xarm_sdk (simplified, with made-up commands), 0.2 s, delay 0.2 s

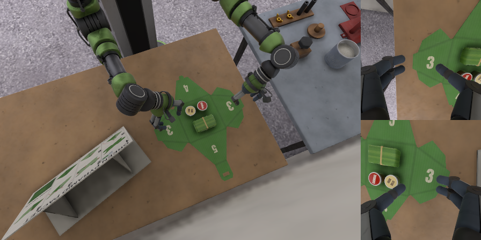R 522 -194 844, 30 9 -95, 1 -100 -9, 60, tips 0 -39 138, 12 38 139, -12 37 139. L 637 96 838, 11 -9 -99, -26 -96 6, 60, tips 0 38 138, 12 -38 141, -12 -39 141. Base. Camera 733 -329 1655, -22 19 -96, 61 79 2
right.set_servo_cartesian([522.0, -194.1, 844.2, -174.7, -17.4, -1.2])
right.set_gripper_position(402)
right.move_thumb(0.0, -39.1, 138.2)
right.move_index(11.5, 37.8, 139.2)
right.move_middle(-11.5, 37.4, 138.8)
left.set_servo_cartesian([637.1, 96.4, 837.9, 176.6, -7.5, -14.8])
left.set_gripper_position(404)
left.move_thumb(0.0, 38.2, 137.5)
left.move_index(11.5, -38.3, 140.6)
left.move_middle(-11.5, -39.2, 140.8)
base.move(0.0, 0.0, 0.0)

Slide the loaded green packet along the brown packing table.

right.set_servo_cartesian([534.0, -236.0, 820.4, -173.6, -13.9, -18.7])
right.set_gripper_position(388)
right.move_thumb(0.0, -37.9, 135.9)
right.move_index(11.5, 37.1, 137.4)
right.move_middle(-11.5, 36.9, 137.3)
left.set_servo_cartesian([624.5, 92.8, 811.0, 174.3, -2.6, -14.8])
left.set_gripper_position(385)
left.move_thumb(0.0, 38.4, 136.9)
left.move_index(11.5, -37.8, 139.5)
left.move_middle(-11.5, -38.0, 139.4)
base.move(0.2, 0.0, 0.0)
